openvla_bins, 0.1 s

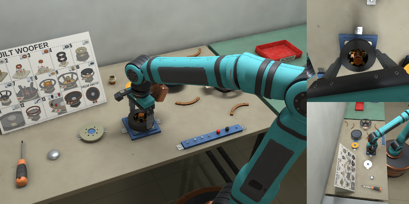R -48 59 1219, -2 75 66, -61 -53 58, 100. Camera 901, 3 -75 -66

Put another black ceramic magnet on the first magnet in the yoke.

128 128 129 128 128 128 255
